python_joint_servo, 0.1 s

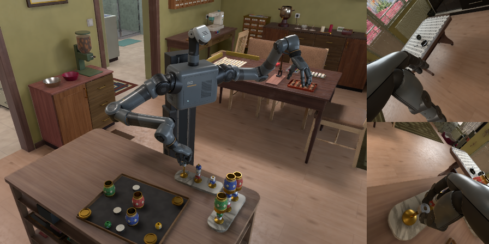R joints -15 65 0 135 81 -63 -31, 402 -252 103, 1 0 -100, 44 90 0, 7, tips 17 31 123, 25 64 124, 6 45 64, -14 43 56. L joints 0 77 47 120 85 -103 20, 422 462 445, 0 0 -100, -100 0 0, 96, tips 17 13 122, 29 -106 123, 6 -107 125, -18 -107 121. Torso joints 675. Camera 1442 -857 1020, -76 43 -49, 49 87 2
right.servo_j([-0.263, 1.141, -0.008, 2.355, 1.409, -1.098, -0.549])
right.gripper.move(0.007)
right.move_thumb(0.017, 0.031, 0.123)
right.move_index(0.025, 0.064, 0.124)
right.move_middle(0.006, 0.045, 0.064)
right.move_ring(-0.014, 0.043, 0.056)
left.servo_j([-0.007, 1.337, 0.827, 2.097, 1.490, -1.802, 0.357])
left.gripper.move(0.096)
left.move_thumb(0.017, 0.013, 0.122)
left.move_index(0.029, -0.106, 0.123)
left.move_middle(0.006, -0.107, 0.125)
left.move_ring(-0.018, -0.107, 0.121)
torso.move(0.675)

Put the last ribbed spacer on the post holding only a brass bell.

right.servo_j([-0.264, 1.137, -0.021, 2.349, 1.399, -1.089, -0.555])
right.gripper.move(0.000)
right.move_thumb(0.019, 0.042, 0.120)
right.move_index(0.024, 0.052, 0.120)
